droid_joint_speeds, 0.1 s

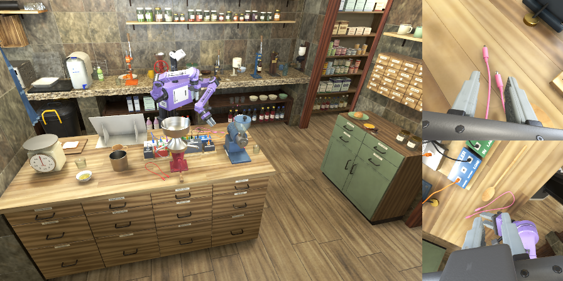R joints 145 22 46 59 97 129 -124, 546 -214 384, -1 6 -100, -98 -20 0, 27. L joints 109 5 60 97 30 87 88, 576 -16 73, 75 13 -65, 17 -99 -1, 38. Torso joints 762. Base. Camera 1861 -1516 1128, -56 64 -53, 75 66 1

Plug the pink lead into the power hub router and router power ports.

[0.00, -0.02, 0.01, -0.01, 0.00, 0.00, 0.01, 0.71, -0.22, -0.34, -0.14, -0.63, -0.04, 0.15, 0.04, 0.60, 0.000, 0.000, 0.000, 0.00]
